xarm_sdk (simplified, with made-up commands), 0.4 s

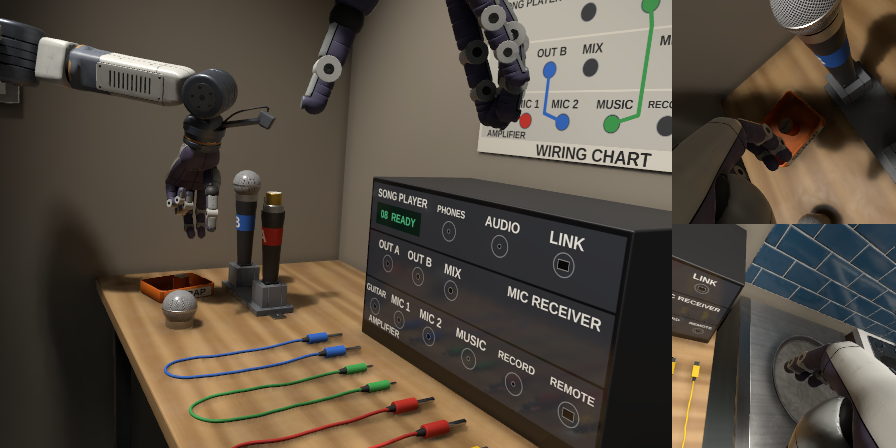R 643 -1 350, 0 0 -100, 100 0 0, 96, tips 15 -12 123, 21 106 124, 4 106 125, -13 107 122, -28 104 102. L 411 571 147, 11 -30 -95, 46 -83 32, 64, tips 15 -8 124, 24 -86 125, 6 -86 125, -10 -40 66, -21 -39 60. Camera 583 -385 334, 5 98 -17, 100 -4 6
right.set_servo_cartesian([643.0, -1.1, 350.0, -180.0, 0.0, 90.0])
right.set_gripper_position(850)
right.move_thumb(15.0, -12.0, 123.1)
right.move_index(21.1, 105.6, 124.2)
right.move_middle(4.0, 106.3, 125.3)
right.move_ring(-12.5, 106.7, 121.6)
right.move_little(-28.1, 104.4, 102.2)
left.set_servo_cartesian([410.7, 571.1, 147.2, 161.4, 2.5, 27.9])
left.set_gripper_position(564)
left.move_thumb(15.3, -7.6, 124.0)
left.move_index(24.2, -86.3, 125.1)
left.move_middle(6.3, -86.3, 125.0)
left.move_ring(-9.9, -40.3, 65.8)
left.move_little(-21.4, -39.0, 59.6)

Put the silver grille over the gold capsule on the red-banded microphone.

right.set_servo_cartesian([643.1, -1.5, 349.9, -180.0, 0.0, 90.0])
left.set_servo_cartesian([373.2, 534.2, 95.8, 152.7, 3.9, 34.9])
left.set_gripper_position(567)
left.move_thumb(15.4, -7.4, 124.0)
left.move_index(24.2, -86.5, 125.1)
left.move_middle(6.8, -86.8, 125.0)
left.move_ring(-9.9, -40.3, 65.9)
left.move_little(-21.3, -39.1, 60.0)
